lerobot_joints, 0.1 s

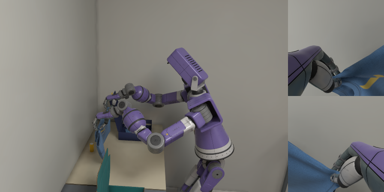R joints 77 28 -42 91 27 -76 36, 655 -142 317, 29 1 -96, 95 4 29, 0, tips 16 41 123, 21 57 125, 4 56 125, -12 51 122. L joints 75 32 -41 97 25 -80 41, 638 168 317, 29 1 -96, -95 -5 -29, 2, tips 16 -41 123, 21 -58 125, 4 -58 125, -13 -54 122. Torso joints 496. Base. Camera 263 1524 1008, 7 -94 -32, -99 -9 4
{"right_j1.pos": 76.8, "right_j2.pos": 28.4, "right_j3.pos": -42.1, "right_j4.pos": 91.3, "right_j5.pos": 27.1, "right_j6.pos": -75.8, "right_j7.pos": 36.1, "right_grip.pos": 0, "right_thumb_x.pos": 15.8, "right_thumb_y.pos": 40.8, "right_thumb_z.pos": 123.1, "right_index_x.pos": 21.3, "right_index_y.pos": 56.5, "right_index_z.pos": 125.2, "right_middle_x.pos": 4.4, "right_middle_y.pos": 55.7, "right_middle_z.pos": 124.7, "right_ring_x.pos": -12.4, "right_ring_y.pos": 51.2, "right_ring_z.pos": 121.7, "left_j1.pos": 74.9, "left_j2.pos": 31.5, "left_j3.pos": -41.1, "left_j4.pos": 96.6, "left_j5.pos": 24.7, "left_j6.pos": -80.4, "left_j7.pos": 41.2, "left_grip.pos": 3, "left_thumb_x.pos": 16.0, "left_thumb_y.pos": -40.6, "left_thumb_z.pos": 122.5, "left_index_x.pos": 20.9, "left_index_y.pos": -57.7, "left_index_z.pos": 124.9, "left_middle_x.pos": 4.4, "left_middle_y.pos": -58.3, "left_middle_z.pos": 124.7, "left_ring_x.pos": -12.5, "left_ring_y.pos": -53.8, "left_ring_z.pos": 121.6, "t1.pos": 495.8, "forward.pos": 0.0, "left.pos": 0.0, "turn_left.pos": 0.0}

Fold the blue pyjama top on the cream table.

{"right_j1.pos": 78.0, "right_j2.pos": 28.1, "right_j3.pos": -41.8, "right_j4.pos": 90.9, "right_j5.pos": 27.1, "right_j6.pos": -76.0, "right_j7.pos": 35.7, "right_grip.pos": 0, "right_thumb_x.pos": 16.0, "right_thumb_y.pos": 51.4, "right_thumb_z.pos": 119.2, "right_index_x.pos": 20.6, "right_index_y.pos": 48.5, "right_index_z.pos": 122.1, "right_middle_x.pos": 3.7, "right_middle_y.pos": 53.3, "right_middle_z.pos": 123.2, "right_ring_x.pos": -12.4, "right_ring_y.pos": 52.1, "right_ring_z.pos": 121.7, "left_j1.pos": 76.1, "left_j2.pos": 31.2, "left_j3.pos": -40.9, "left_j4.pos": 96.3, "left_j5.pos": 24.4, "left_j6.pos": -80.6, "left_j7.pos": 40.8, "left_grip.pos": 0, "left_thumb_x.pos": 16.8, "left_thumb_y.pos": -48.5, "left_thumb_z.pos": 120.2, "left_index_x.pos": 20.5, "left_index_y.pos": -50.4, "left_index_z.pos": 122.2, "left_middle_x.pos": 3.7, "left_middle_y.pos": -56.4, "left_middle_z.pos": 123.7, "left_ring_x.pos": -12.4, "left_ring_y.pos": -53.3, "left_ring_z.pos": 121.1, "t1.pos": 495.7, "forward.pos": -0.1, "left.pos": 0.2, "turn_left.pos": 0.0}
